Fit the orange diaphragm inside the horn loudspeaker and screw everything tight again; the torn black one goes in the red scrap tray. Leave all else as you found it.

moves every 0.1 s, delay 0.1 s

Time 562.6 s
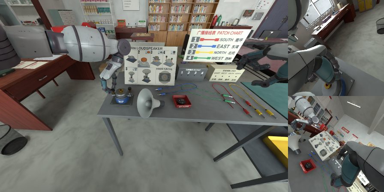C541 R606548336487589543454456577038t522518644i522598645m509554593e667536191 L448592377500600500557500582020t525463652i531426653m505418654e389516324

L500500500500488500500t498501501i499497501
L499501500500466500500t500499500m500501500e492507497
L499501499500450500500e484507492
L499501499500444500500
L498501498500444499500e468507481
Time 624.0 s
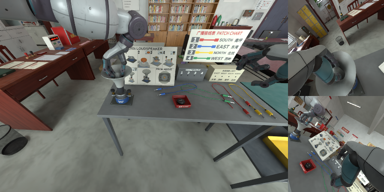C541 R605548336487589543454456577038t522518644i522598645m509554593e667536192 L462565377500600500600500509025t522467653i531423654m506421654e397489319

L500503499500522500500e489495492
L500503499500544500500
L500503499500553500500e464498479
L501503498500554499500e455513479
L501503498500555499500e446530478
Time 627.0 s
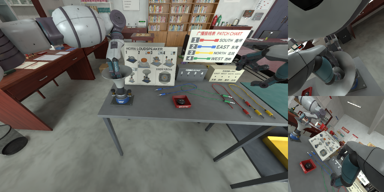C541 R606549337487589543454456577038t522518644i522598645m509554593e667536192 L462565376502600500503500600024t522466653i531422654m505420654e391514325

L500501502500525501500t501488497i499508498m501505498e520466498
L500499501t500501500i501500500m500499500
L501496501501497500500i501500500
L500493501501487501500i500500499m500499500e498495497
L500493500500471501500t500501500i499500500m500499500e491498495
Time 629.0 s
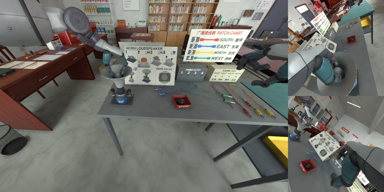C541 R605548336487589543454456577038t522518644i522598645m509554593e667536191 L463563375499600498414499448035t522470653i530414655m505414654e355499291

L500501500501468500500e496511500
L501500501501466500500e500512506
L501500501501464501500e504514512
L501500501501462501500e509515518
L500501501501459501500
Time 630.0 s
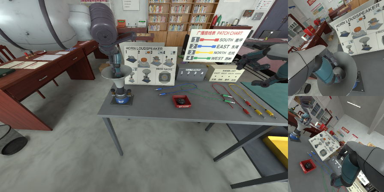C541 R606548336487589543454456577038t522518644i522598645m509554593e667536192 L463563376502600499544498410035t522470653i530414655m505414654e368501305

L499501501499445503500e550490531
L499503501499445503500t500492499i500505499m501502499e550483524
L500504501499458503500t500499500i500501500m500501500e540483516
L500504500499479502500t500496500i500503500m500502500e521492508
L499506500t501486497i500508498m500504499
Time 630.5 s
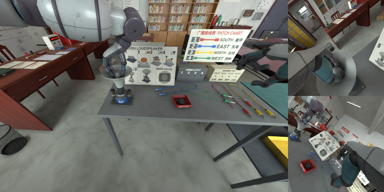C541 R605548336487589543454456577038t522518644i522598645m509554593e667536191 L463564376501600501599499483030t522467653i530417654m506415654e391493318

L498505500t502475493i500516496m500509498
L499503500t504466487i499521493m501511496
L499503500500500501500t504463485i499522492m501511496
hold
Lt504464486
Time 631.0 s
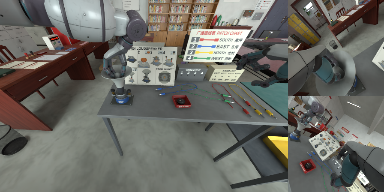C541 R605548336487589543454456577038t522518644i522598645m509554593e667536191 L463565376500600500599500489025t522464652i530419654m506418654e393493319

hold
hold
L499504500500523500500
L499504500500547500500e468501482
L499504499500556500500e456502474
L499504499500557499500e449519473
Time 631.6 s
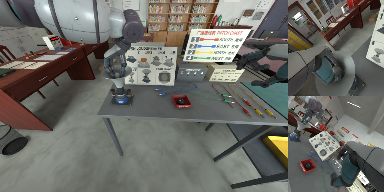C541 R605548336487589543455456577038t522518644i522598645m509554593e667536192 L463565376500600500590500457025t521464652i530419654m506418654e387493316

L499504499500557499500e443534471
L498504499500556499500e446534468
L498504499500553499500e453528467
L498504500500549498500e461524469
L498504500500545498500e469523474
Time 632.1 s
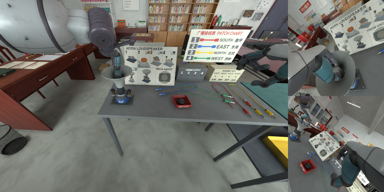C541 R606548336487589544454456577038t522518644i522598645m509554593e667536192 L464565376498600500511500401025t522464652i530419654m506418654e362504301

L498504500500542498500e477521480
L499504501499540498500e484516486
L499504501499538499500
L499503501500537499500
L499503501500537499500e498522504
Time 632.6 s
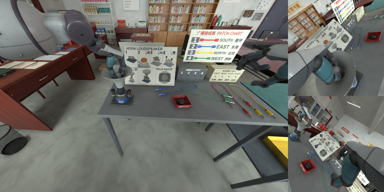C541 R606548336487589543454456577038t522518644i522598645m509554593e667536192 L463565375499600500439499421025t522464652i530419654m506418654e351513293

L499503501499537499500
L499503502499538499500
L500503502499539500500
L500503502499542500500
L500503502499546500500e526507529
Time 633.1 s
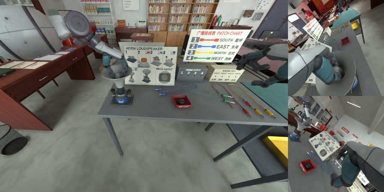C541 R606548336487589543454456577038t522518644i522598645m509554593e667536192 L463565375500600500402500478025t522464652i530419654m506418654e354522298

L499503502499550500500
L500503502499554500500e541503539
L500503502499556501500
L501503502500557501500e549495537
L501503502499557501500t503465486m501513495e548491531
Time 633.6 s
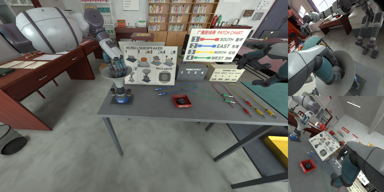C541 R605547336487589543454456577038t522518644i522598645m509554593e667536191 L462564375501600501424500565025t522464652i530419654m506417654e371524314

L501503502499557502500e546484526
L502503502500553502500e541467517
L502503501500546502500e534449506
L501503500500540502500e532445501
L500502500500531501500t501480494i500513497m500507498e524456498
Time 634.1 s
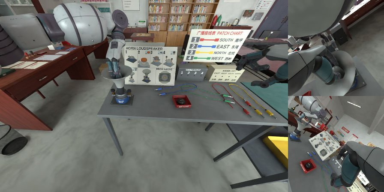C541 R606549336487589543454456577038t522518644i522598645m509554593e667536192 L462565376501600500511500599025t522464652i530419654m506418654e393511325

L500500500500516501500t500498500i500501500m500501500
L500498500500503501500t500501500i500499500m500499500
L499494500500493501500e500495498
L500493499500480500500i500499500m500498500e495495496
L500495498500463500500t500500499e484499492
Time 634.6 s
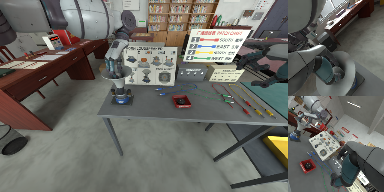C541 R606548336487589543454456577038t522518644i522598645m509554593e667536191 L462564376500600500533500594028t522466653i530417654m506417654e399499324

L499499499500451500500t500502500i500498500m500498500e473502487
L498500499500446500500i500499500m500499500e462511484
L499501499500445499500t500503500e452522480
L499501498500445499500t499503500e446531476
L499499499501445499500i500499500
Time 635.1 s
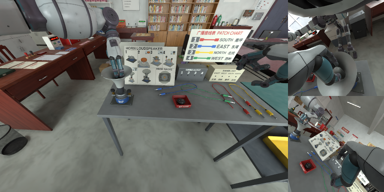C541 R606548336487589543454456577038t522518644i522598645m509554593e667536191 L462563375498600500451499587032t522467652i530416654m506415654e384502317

L500499498501445498500t499501501
L501498498501446498500e456500461
L501499498501450498500
L501499499502454498500e471491466
L501500500502459498500
